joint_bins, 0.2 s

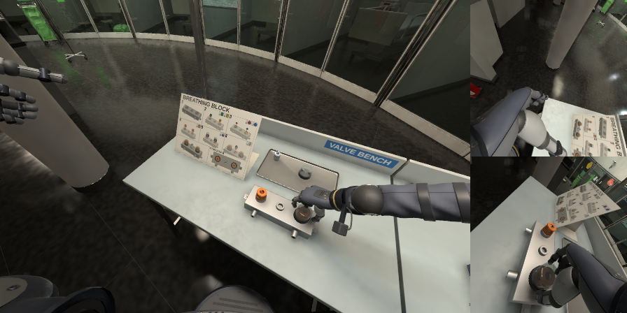R joints 107 56 -146 121 45 -16 40, 426 -197 90, 0 -1 -100, 61 79 -1, 38, tips 15 10 124, 15 83 125, 6 44 74, -10 40 66, -21 39 60. L joints 36 112 4 128 95 -92 149, 393 409 509, 71 -27 -65, 6 -90 43, 96, tips 15 12 123, 21 -106 124, 4 -106 125, -13 -107 122, -28 -104 102. Torso joints 769. Base. Camera 129 9 660, 68 8 -73, 12 -99 0

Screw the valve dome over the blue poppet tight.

131 127 125 120 210 141 31 101 128 128 128 128 128 128 128 128 128 128 128 128 128 128 128 127 129 130 129 129 128 129 255 128 128 128 128 128 128 128 128 128 128 128 128 128 128 128 128 128 128 128
